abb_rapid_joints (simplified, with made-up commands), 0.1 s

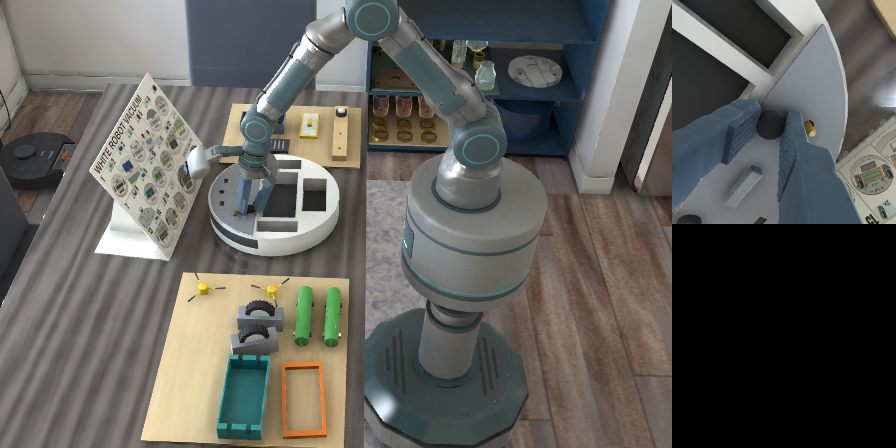R joints -2 35 112 11 24 59, 565 34 839, 19 8 -98, 90 38 20, 22. Torso joints 129. Base. Camera 338 1475 2103, 0 -74 -67, -100 -2 2
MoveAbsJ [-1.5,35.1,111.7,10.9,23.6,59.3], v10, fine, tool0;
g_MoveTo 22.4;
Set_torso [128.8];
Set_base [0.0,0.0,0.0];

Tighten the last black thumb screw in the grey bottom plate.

MoveAbsJ [-3.5,34.7,112.5,-1.4,21.9,94.8], v500, fine, tool0;
g_MoveTo 12.1;
